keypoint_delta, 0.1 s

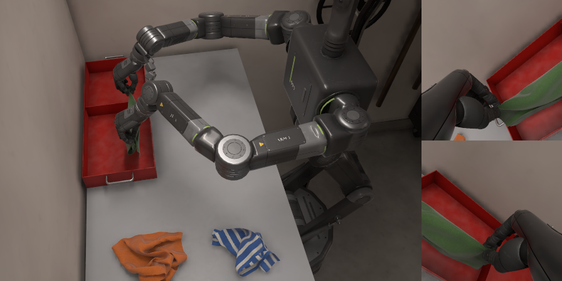R -290 1028 1028, 1 100 0, -97 1 -24, 0, tips 15 38 124, 21 50 126, 8 50 125, -13 47 122, -28 49 109. L -257 1028 833, 0 100 0, 99 0 11, 0, tips 15 -40 125, 21 -53 127, 2 -48 125, -12 -47 122, -27 -49 109. Base. Camera 1234, 0 79 62, 100 0 0

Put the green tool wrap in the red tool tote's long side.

R504496499499501500499501500t505541477i497475487m497489494r500500500l500500500 L504496498499501501499500501t506457475i497525487m504512493r500499500l500499500 B526478500
